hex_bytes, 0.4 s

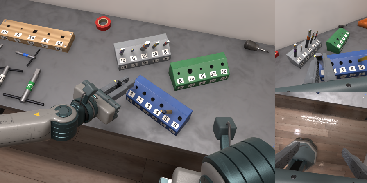R 104 550 60, 0 100 0, 97 0 -25, 128. L -39 734 446, 58 42 69, 77 0 -64, 11. Camera 870, -1 87 49, 100 1 0

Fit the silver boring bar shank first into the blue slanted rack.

80080080080080080000083598E7BC800800800FF8
